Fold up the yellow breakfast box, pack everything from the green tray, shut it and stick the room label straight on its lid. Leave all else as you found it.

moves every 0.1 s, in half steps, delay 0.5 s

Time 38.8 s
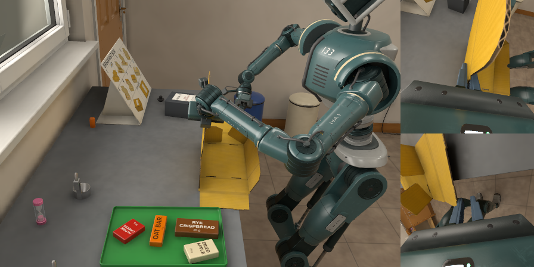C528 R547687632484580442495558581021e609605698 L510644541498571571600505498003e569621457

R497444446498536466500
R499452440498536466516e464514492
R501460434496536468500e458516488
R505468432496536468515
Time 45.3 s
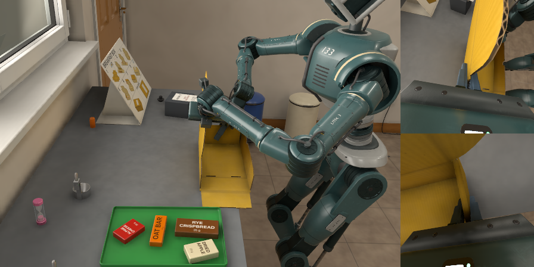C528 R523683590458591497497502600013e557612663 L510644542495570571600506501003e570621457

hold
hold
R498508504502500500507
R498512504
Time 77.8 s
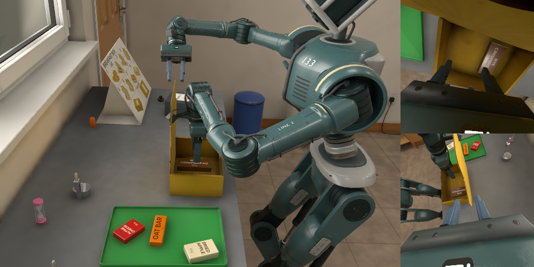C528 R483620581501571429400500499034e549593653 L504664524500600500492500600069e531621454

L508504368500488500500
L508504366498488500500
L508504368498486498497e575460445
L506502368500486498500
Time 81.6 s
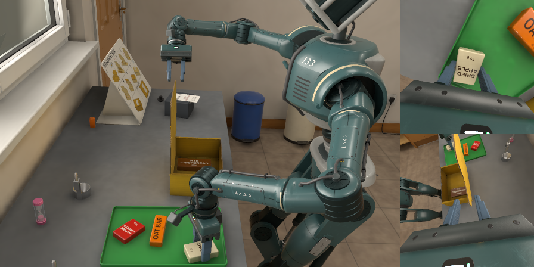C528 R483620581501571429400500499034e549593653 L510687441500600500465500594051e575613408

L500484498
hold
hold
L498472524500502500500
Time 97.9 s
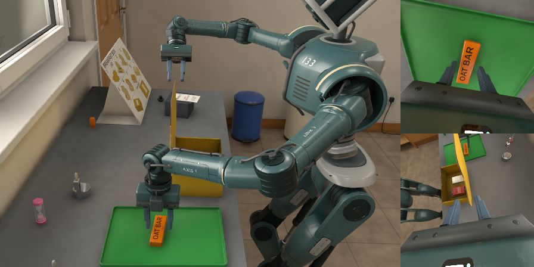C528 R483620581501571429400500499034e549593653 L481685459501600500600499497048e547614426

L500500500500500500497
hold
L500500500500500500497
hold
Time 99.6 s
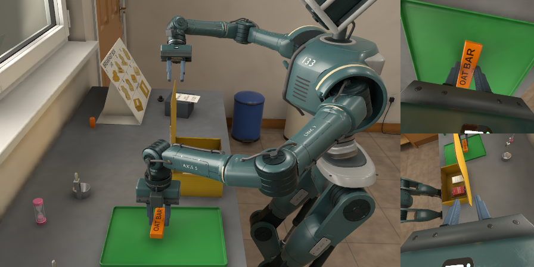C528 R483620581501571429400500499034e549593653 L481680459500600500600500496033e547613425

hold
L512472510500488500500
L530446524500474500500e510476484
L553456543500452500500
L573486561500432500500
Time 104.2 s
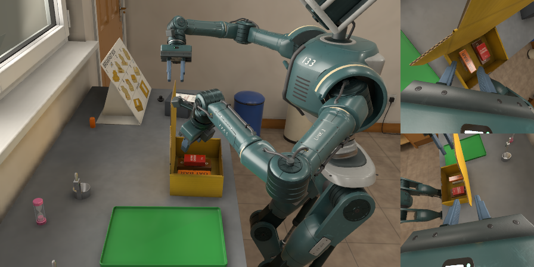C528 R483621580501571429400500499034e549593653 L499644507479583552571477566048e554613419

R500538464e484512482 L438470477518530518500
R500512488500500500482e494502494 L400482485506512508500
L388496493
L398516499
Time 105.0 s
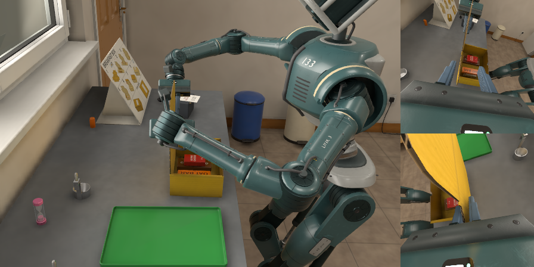C528 R483644557501571429400502500005e540601644 L485626493501550587600499500051e554616420

L546514497
L546508509500500500503
L542508523
L538506534
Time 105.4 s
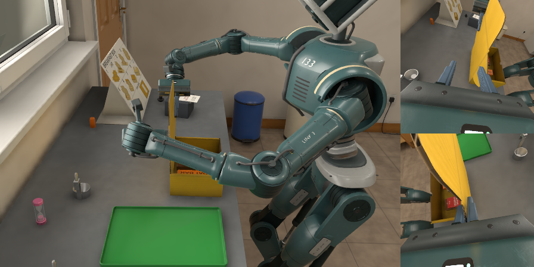C528 R483644557501571429400502500003e540601644 L471635494501550587600498499051e544619431

L531504544
L525502548500500500496
L517502548
L511502546500500500491
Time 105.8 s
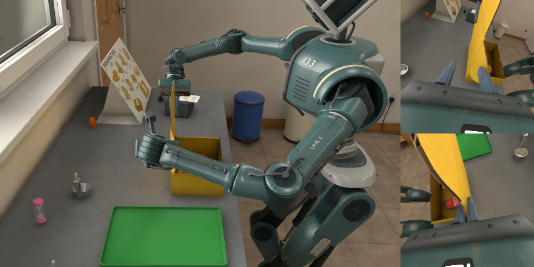C528 R483644557502571429400501499003e540601644 L480642495500550587600499500054e552622425

L503500542
L496500538500498500487
L490498532
L490496530500500500483e482496516
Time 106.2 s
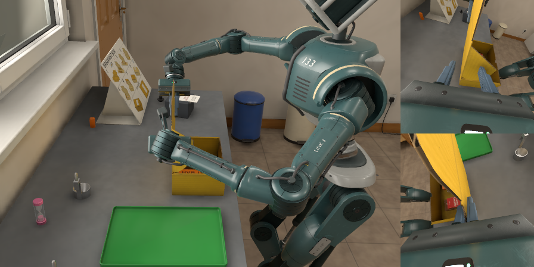C528 R483644557502571429400501499003e540601644 L487643501501550587600499500053e555624423

L488496526
L490494522500502500488
L490494516
L490494514
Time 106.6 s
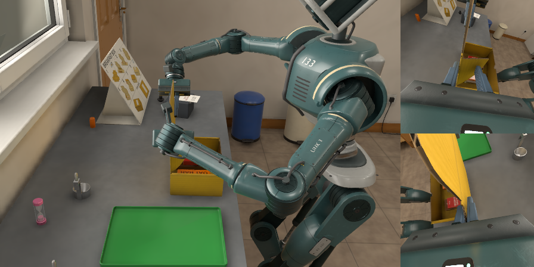C528 R483644557501571429400501500003e540601644 L488643511500550587600499501033e552625426

L492494512502500500500
L496494508
hold
hold
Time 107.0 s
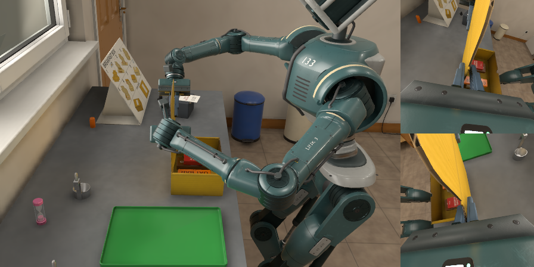C528 R483644557502571429400501499003e540601644 L486643516500550586600499501013e549625429

hold
R498504496500498496511
R492500502500498494526
R492486520502500496500
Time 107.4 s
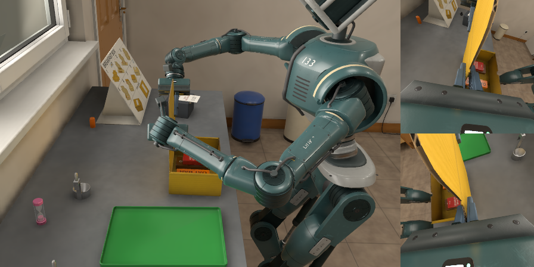C528 R483644558501570429400501500003e540601644 L484642517501551586600498500009e547625431

R496466536502500498520
R497444556
R493432568498500500510
R479434564488500500500
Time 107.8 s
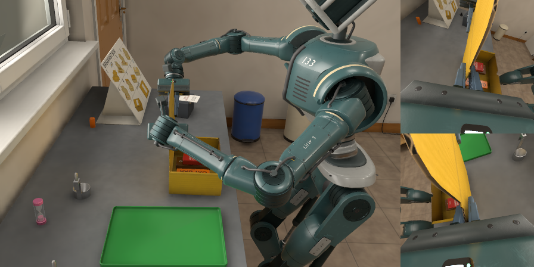C528 R482644557502570429400503500011e540601644 L484642518501550586600498500008e547625431

R459448549478502500506
R444482525468502500500
R442516505462500500500
R466558490474500500500e480544472
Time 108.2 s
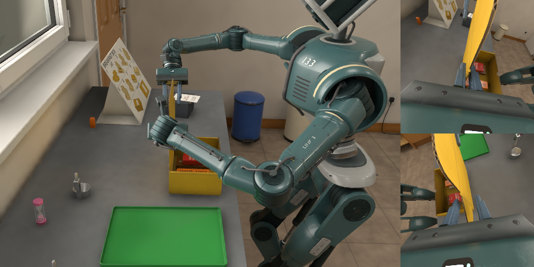C528 R481635567503571429400504500040e541598646 L484642518501550586600499500008e547625431

R496584484e496538488
R522564492
R540530504500500500503
R546512503
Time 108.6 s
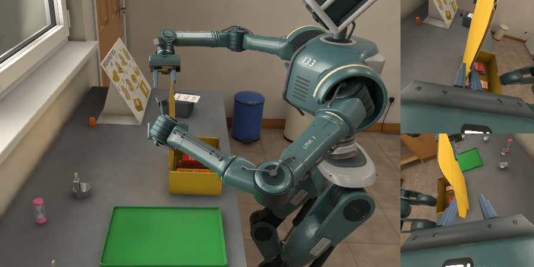C528 R473626576502559419400504500050e542599646 L484642518501550586600499500008e547625431

R546508493500500500504
R542506477 L498498500500498500495
R538504464 L498498502500498500495
R533502454 L498498502502498500495
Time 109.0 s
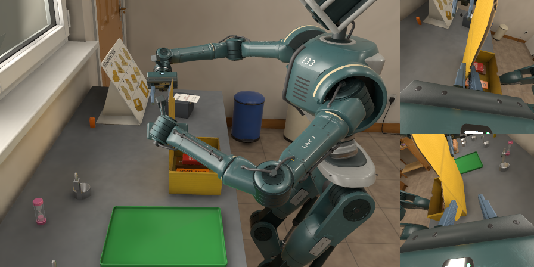C528 R472640574502550413400504499050e541607643 L484642518501550586600499500008e547624431

R527502450502500500497e498496500 L494500502
R519502450e490494494
R511502452500500500492e486500488
R501498454e480502482
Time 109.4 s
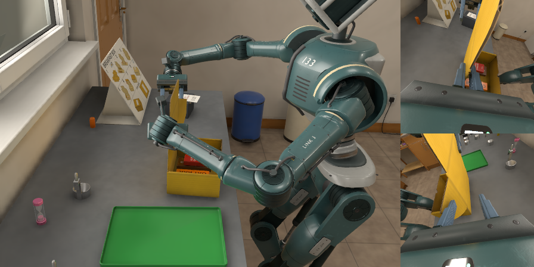C528 R480642573502550413400504500053e548609650 L484642517501551586600499499010e547624431

R496500464500500502504 L504500504500498502500
R504502482500500508500 L512502502500498510500
R522506500500500516508 L524506502500498522500
R538512514500500528500 L540510503500500538500
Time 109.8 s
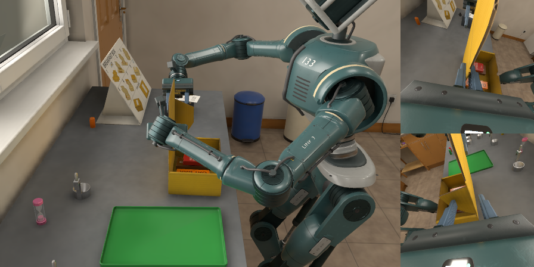C528 R486642562502550414400504500046e548608650 L484642517502550586600499499008e547625431

R548520519499500540503 L550514503501500552500
R552528519497500546500 L556520501501500562500
R552534513497500548500 L558528501499500566500e577508455
R546540507499500548500 L554536501499500566500
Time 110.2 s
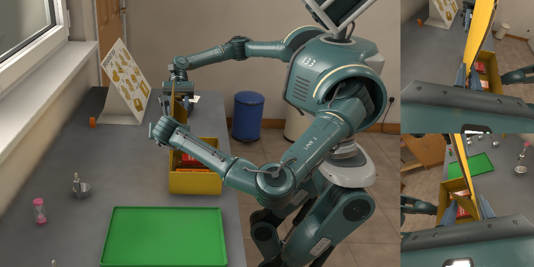C528 R486642556502550413400501499046e546609648 L485642517499550586600502500007e548625430

R538544500499498548500 L550542499499502562500
R528542498499498542500 L538542498499500554500
R520536498498500534503 L526536498499500544500
R510522498498500518500 L514524498498500526500
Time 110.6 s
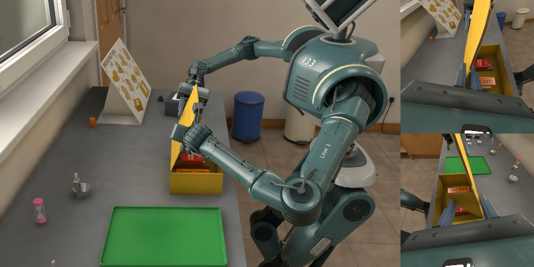C528 R497647560485548413405470500055e558610657 L496645518477545587590543501008e561628421

hold
hold
hold
hold
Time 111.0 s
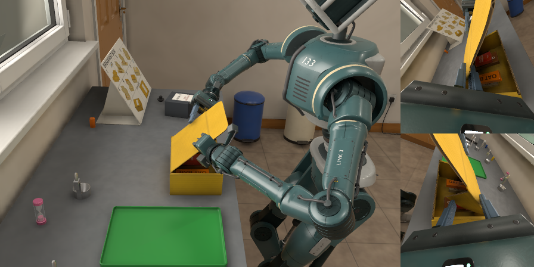C528 R505656561470540413420440500055e569614662 L506653518461531587562578501008e577631415

hold
R496488530e514484510
R491476556502500500497
R487468546514508498500 L500504500500500500500
R486464520524514494500
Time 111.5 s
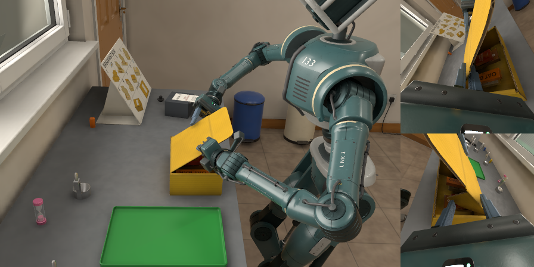C528 R505658561468538413423436500058e572617662 L507655518458528586556583500007e580633415

R482456508528518494500 L500506500500500502500
R482456510528518494500
R484458506530520492500 L500506500500500502500
R492460486532522492500 L500506500500500504500
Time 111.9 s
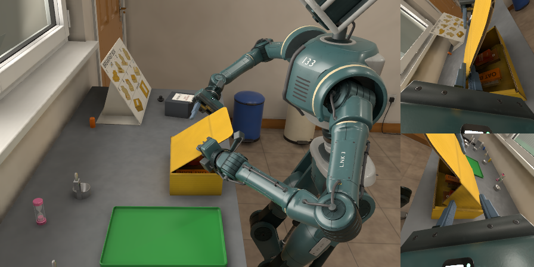C528 R504655568468540414423436499055e575613664 L507655518458528586556583500007e580633415

R500458462534524492500e426482469 L502508500500500504500
R515462438534524492500 L502508500500500504500
R531470412534522494500 L502510500500500506500
R543478395532522496500
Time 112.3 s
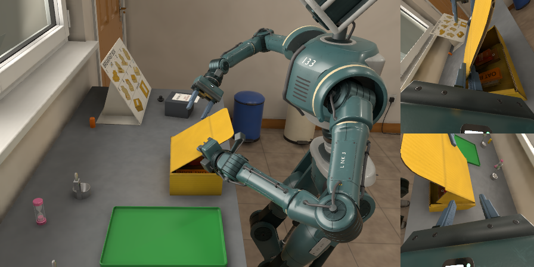C528 R501645570461557428420440496055e572603665 L508655518458528586554584500007e581633415

R545480391530522494500e360468346 L500506500500500502500
R541490397526518494500e388464337
R535502404516510496500
R531518426508504498497 L498502498
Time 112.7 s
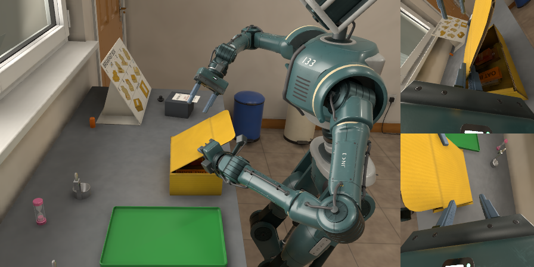C528 R503637562456573449416446494055e557600659 L508656518457526586551586500007e582634415

R524530464
R520540492500500498500
R516546502502500496500 L500502500
R508548500506502496500
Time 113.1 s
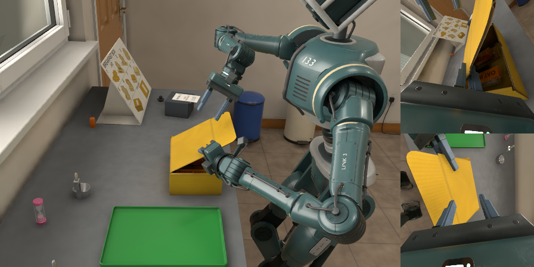C528 R514634536453585475413451495055e529594628 L509657518456525586549587499007e583635416

R502554500510506496500 L500500500502498502500
R492554502514508496500
R484552502516508496500 L500494502502500500500
R472544500516508498500
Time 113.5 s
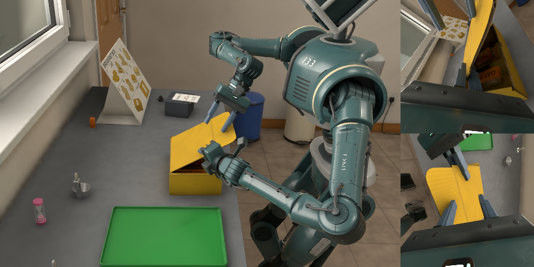C528 R519641529454586477412452495052e523596614 L509657518456525586549587499007e583636416

R462536500516508500500 L502492502504500500500
R462528502512506502496 L504494502504500502500
R474524502506504506500 L506498504504502504500
R484520502502502512500 L510502504502502508500
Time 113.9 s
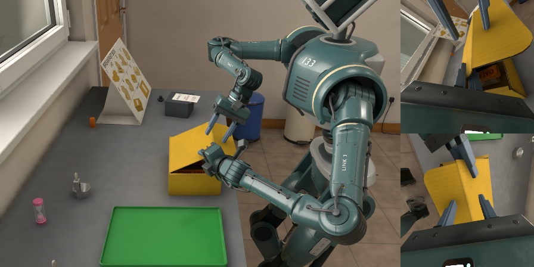C528 R519649529456589485411455495052e522601609 L509659518455525586547588499008e584636416

R492518502500500514500 L512508504502502510500
R496516502500500516500 L510510504500504512500
R498514502498500516500 L510510504500504512500
R502510500498500510512e500500494 L510510504500502508506
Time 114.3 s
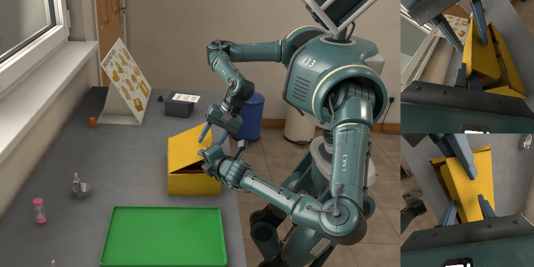C528 R513657528457590497410457495049e522602604 L508659517454524585545589499008e584636416

R508506502500500502500 L508506502
R516504502500500494525 L512504492500502500518
R522504502502500488500 L516504478
R524500500502500484518 L524502462500502500513e542490487
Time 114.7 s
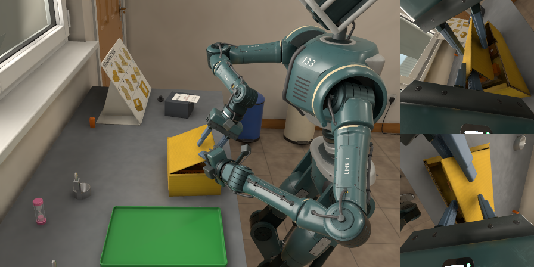C528 R513660528450587497413450495049e522604602 L509660517453521586539592499007e588640418

R526498500500500484500 L533498450e554482483
R520498500500500488500 L535492444500500500506e560476481
R510498500 L531484442e562476487
L523482452e550486495
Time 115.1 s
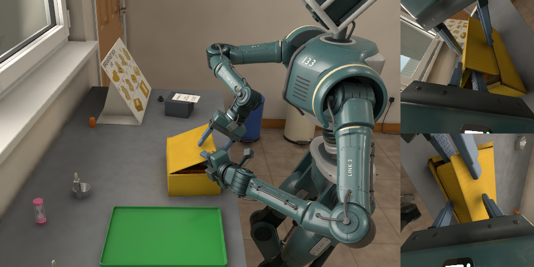C528 R516662529450586497414450495072e522604602 L511662516452519586535594499027e592642419

L510490476e526496500
Le506502502
hold
L500500500
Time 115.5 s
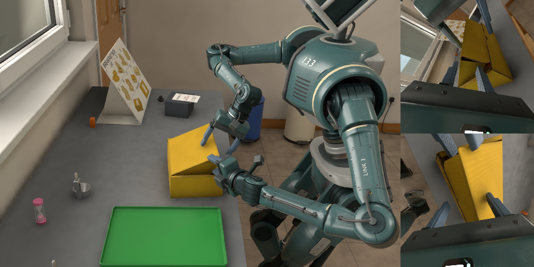C528 R520661529458591498409458495085e522605602 L517661507453519586535594499042e603639416

R502504498500498500500
R504510492500490502500
R510516490500486500500
R514518494500490494500
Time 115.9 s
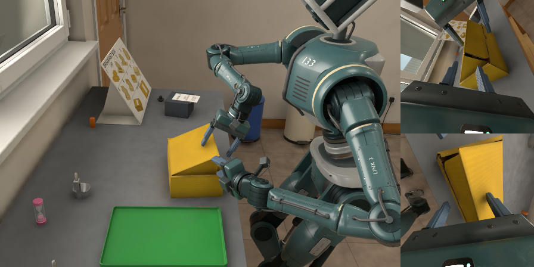C528 R520661529458591498409458495085e522605602 L520659501453519586535594499042e609636415

R518520500502496486495 L498486500
R516520502502500484500 L496456498
R514518502502500484491 L490446494496498492489e467438460
R510514502502500486500 L482464488490492480500e443406447
R506510502502500486500 L476484484486488470500e435396453
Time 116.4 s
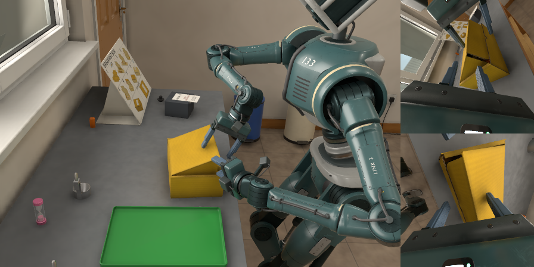C528 R521662528458590496410457491085e522606602 L520659501453519586535594499042e609637415

R504510502502500488500 L474488482486488466500e444414469
R504510502500500488495 L474488480484486464490e456442485
R504508502502500488500 L470490476483484460500
R504508502502500488500 L464490470481482458500
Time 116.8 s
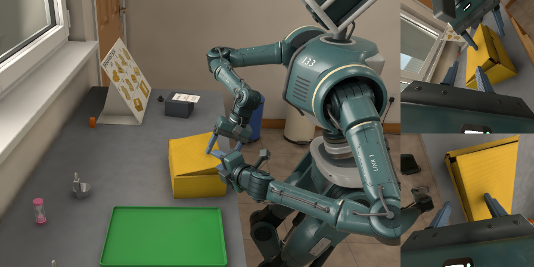C528 R524666528466594496407465488076e522608602 L519653500453520586536593499041e606630410

R502508500502500490500 L460488466479480452489
R500508500 L456484461475476444500
R488500516500502506491 L453480457471472436488
R453484559498504526500 L453478453469472432500
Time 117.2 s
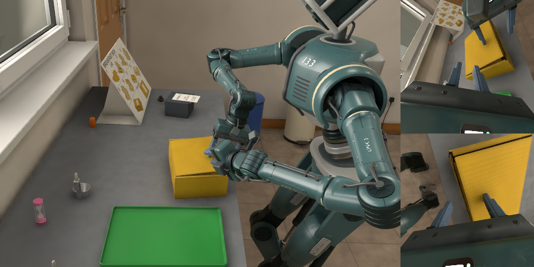C528 R526669528476597496404476487070e523609603 L513648496453542578559581493022e594612403

R425468597495504542492 L462478462475478442500
R417462611495504548500 L482486482486488468500
R417462609497504550492e539462610
R415460607497504552500 L500502498498500500500
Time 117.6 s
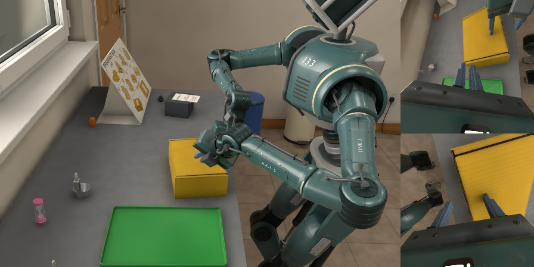C528 R526670528482598498402482487070e523610603 L505645489462569562584553493010e582616406

R417462609497504550500 L500502500
R419466611497504550500
R419466611497504552500
R419466611495504552500
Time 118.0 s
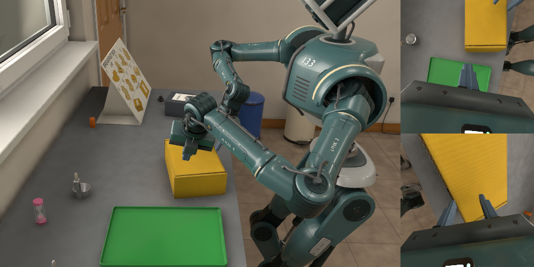C528 R512665546457590496410457491054e527605622 L497641481485589544599516502000e562618415

R419468613495504552500
R421468613497504552500e567508545
R437472593497504544500e548502531
R467484550500502524500
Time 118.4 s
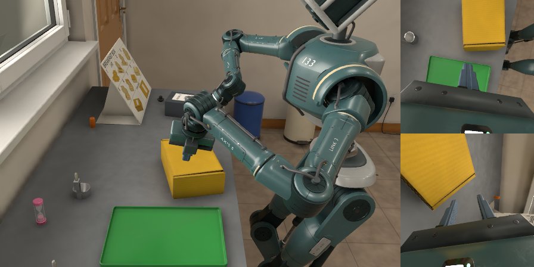C528 R494657570426567496433426495046e540600644 L497641481485589543599516501000e562618415

hold
R498498498
hold
hold
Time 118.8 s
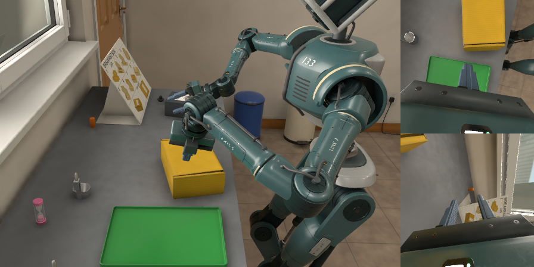C528 R478651592408539498461408499046e557602658 L497641481485589543599516501000e562618415

R500500500
B493499500
B480496500
B465493500
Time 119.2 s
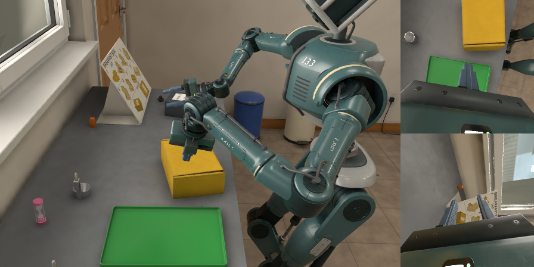C528 R472648601403524499476403499046e560602660 L497641481485589543599516501000e562618415

B453492499
B447491499
B449491500
B457492500
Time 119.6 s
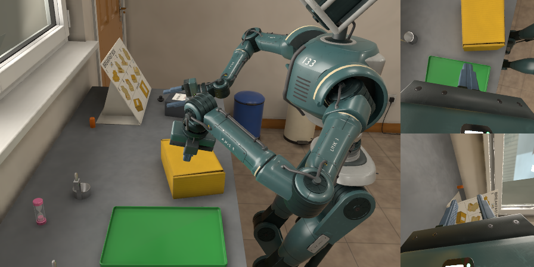C528 R472648601403525499475403499046e561602660 L498641481486589543599515501000e563618415

B469495499
B485498500
hold
hold
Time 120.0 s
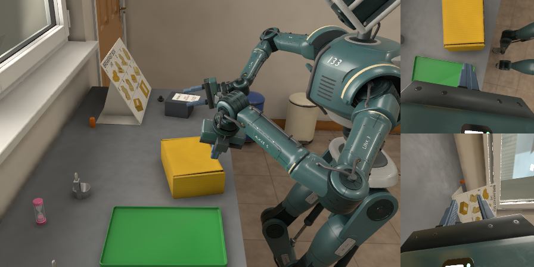C528 R495647606403524499476403499046e580602664 L519641486485589544599516501000e581618419

hold
hold
hold
hold
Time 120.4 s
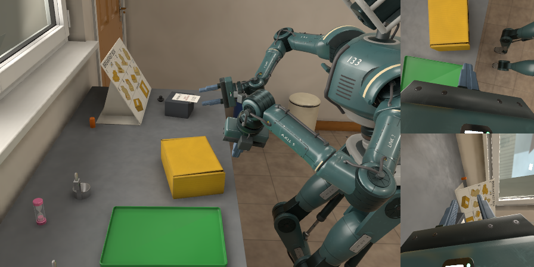C528 R506647608403524499476403499046e594602667 L531641488485589543599516501000e595618422

R513500550500506502500
R529498602500512502500
R537500622500516502500
R535502618500516502500
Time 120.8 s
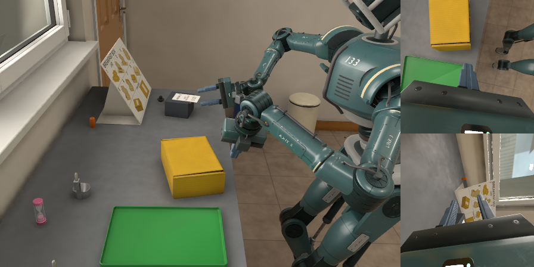C528 R505648608403524499476403499046e593602666 L530641488485589543599516501000e595618422

R533512612500514504500
R533526608500514504500
R529550598500512502500
R523564584500510502500
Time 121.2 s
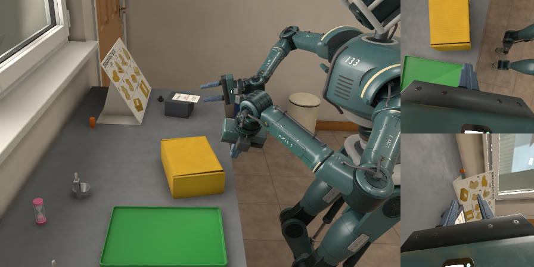C528 R509647622403524505476403501046e602601670 L530641488485589543599516501000e595618422

R513546548
R506516516
hold
R500500498
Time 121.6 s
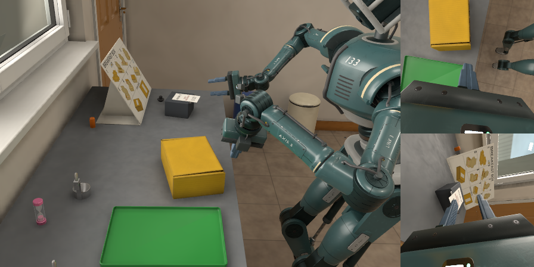C528 R516652646404521516479402503046e618598675 L530641488485589543599516501000e595618422

R494504500500502500497
R470524506500500500497e460510492
R444544511500498500496
R432542513
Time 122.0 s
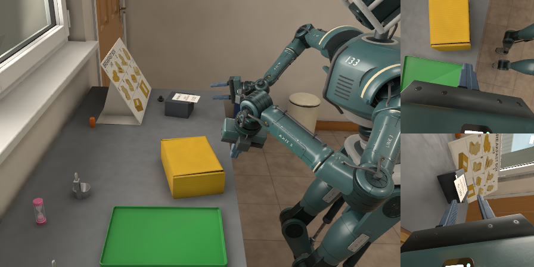C528 R519659655404521519480402504046e620599676 L530641488485589543599516501000e595618422

R440534511500500498494
R446520511
R452514509500500500483
R470508506
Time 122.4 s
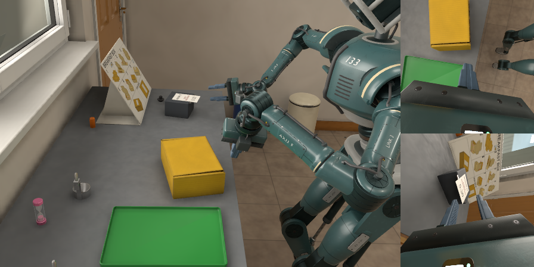C528 R516662656404521519480402504043e616600675 L530641488485589543599516501000e595618422

hold
hold
R502498500500500500485
R500500500
